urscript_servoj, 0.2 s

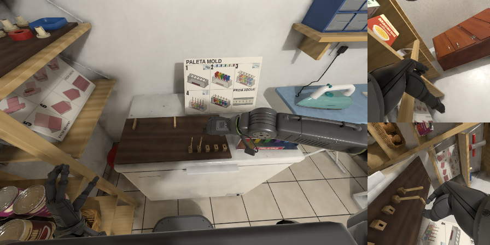R joints 75 68 -91 135 59 -35 -14, 426 -124 156, 47 5 -88, 12 99 11, 7, tips 13 25 104, 13 53 105, 6 37 62, -8 34 55, -18 33 50. L joints -61 8 12 135 16 53 20, 263 269 214, 99 -15 6, 1 -30 -95, 81, tips 13 10 103, 18 -89 104, 3 -90 105, -11 -90 102, -24 -88 86. Torso joints 771. Base. Head -3 50. Camera 127 -4 586, 64 -3 -77, -5 -100 0
servoj([1.3159, 1.1927, -1.5819, 2.3547, 1.0315, -0.6142, -0.2488]) # right
rq_move(233) # right
set_thumb([0.013, 0.025, 0.104]) # right
set_index([0.013, 0.053, 0.105]) # right
set_middle([0.006, 0.037, 0.062]) # right
set_ring([-0.008, 0.034, 0.055]) # right
set_little([-0.018, 0.033, 0.050]) # right
servoj([-1.0702, 0.1322, 0.2127, 2.3644, 0.2798, 0.9234, 0.3577]) # left
rq_move(0) # left
set_thumb([0.013, 0.010, 0.103]) # left
set_index([0.018, -0.089, 0.104]) # left
set_middle([0.003, -0.090, 0.105]) # left
set_ring([-0.011, -0.090, 0.102]) # left
set_little([-0.024, -0.088, 0.086]) # left
set_torso([0.771])
set_base([0.000, 0.000, 0.0000])
set_head([-0.0501, 0.8804])

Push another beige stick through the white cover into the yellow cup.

servoj([1.2793, 1.0889, -1.5513, 2.3697, 0.8959, -0.6813, -0.0917]) # right
set_little([-0.018, 0.033, 0.049]) # right
servoj([-1.0706, 0.1327, 0.2126, 2.3644, 0.2793, 0.9245, 0.3580]) # left
set_base([0.000, 0.000, 0.0005])
set_head([-0.0474, 0.8804])
